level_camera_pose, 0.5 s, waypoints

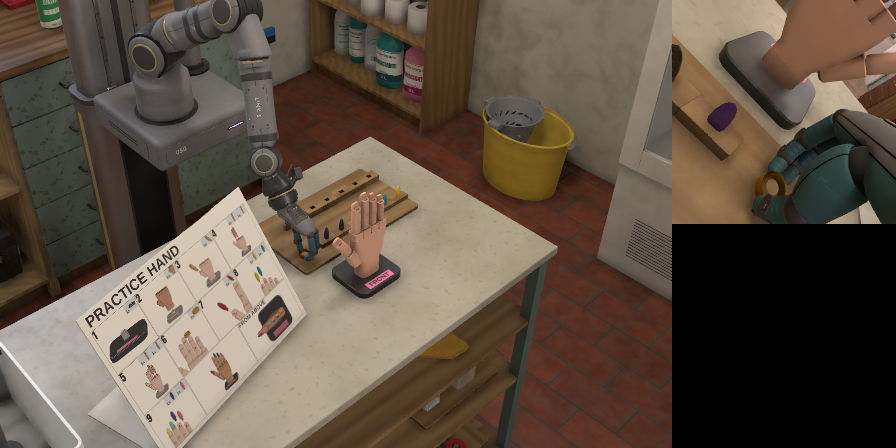R -68 1228 1407, 0 100 0, 67 0 -74, 20, tips 13 22 105, 18 55 105, 3 55 105. Base. Camera 1251, 0 63 77, 100 0 0
R483807602500600500567500426020t500500500i500500500m500500500 B500500500

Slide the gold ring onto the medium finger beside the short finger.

R487785600500600500567500426005t500505499i500498499m500498499
